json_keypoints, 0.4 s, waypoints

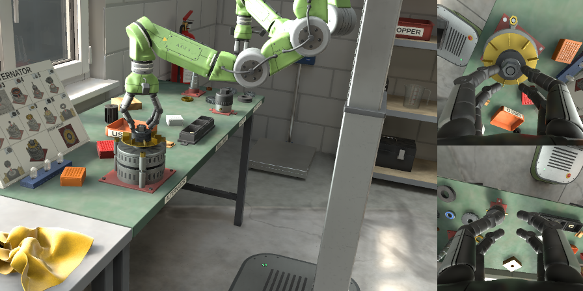R 397 -413 242, 0 0 -100, -24 97 0, 23, tips 18 -19 146, 18 20 147, -18 19 146, -18 -19 147. L 485 290 164, 0 0 -100, 83 55 0, 36, tips 19 26 147, 18 -26 147, -18 -24 146, -18 24 146. Base. Camera -118 1477 614, 27 -89 -36, -94 -32 8
{"right": {"points": [397.8, -412.4, 361.6, 402.5, -433.4, 241.6, 392.4, -391.6, 241.6], "thumb": [18.2, -19.4, 146.3], "index": [18.4, 19.6, 146.5], "middle": [-18.4, 19.0, 146.4], "ring": [-18.4, -18.9, 146.6]}, "left": {"points": [484.3, 289.8, 283.7, 508.0, 305.3, 163.8, 461.2, 274.4, 163.6], "thumb": [18.6, 25.9, 146.9], "index": [18.4, -26.2, 146.9], "middle": [-18.4, -23.9, 146.5], "ring": [-18.4, 24.0, 146.4]}, "base": [0.0, 0.0, 0.000]}

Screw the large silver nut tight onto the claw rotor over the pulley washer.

{"right": {"points": [397.9, -412.6, 361.6, 402.5, -433.7, 241.5, 392.3, -391.6, 241.6], "thumb": [18.4, -19.8, 146.3], "index": [18.4, 20.0, 146.9], "middle": [-18.4, 18.4, 146.4], "ring": [-18.4, -19.2, 146.7]}, "left": {"points": [476.2, 300.8, 309.2, 499.3, 315.9, 189.3, 453.8, 285.8, 189.2], "thumb": [18.3, 25.3, 147.0], "index": [18.4, -25.1, 147.0], "middle": [-18.4, -25.3, 146.2], "ring": [-18.4, 24.2, 146.2]}, "base": [0.2, -0.2, 0.000]}
